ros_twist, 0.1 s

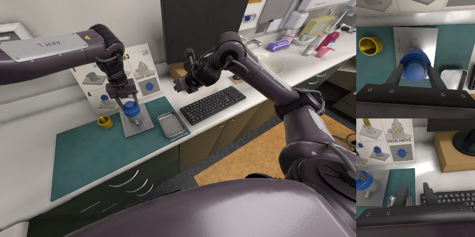R 562 -160 202, 68 18 -71, 25 -97 0, 36. L 586 90 132, 0 0 -100, 10 -99 0, 58. Base. Camera 129 -23 548, 59 -17 -79, -28 -96 0

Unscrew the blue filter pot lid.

right_twist: {linear: {x: 0.000, y: 0.000, z: 0.000}, angular: {x: 0.00, y: 0.00, z: 0.00}}
right_gripper: {position: 0.036}
left_twist: {linear: {x: 0.004, y: 0.002, z: -0.001}, angular: {x: 0.00, y: 0.00, z: 0.00}}
left_gripper: {position: 0.058}
cmd_vel: {linear: {x: 0.000, y: 0.000}, angular: {z: 0.00}}
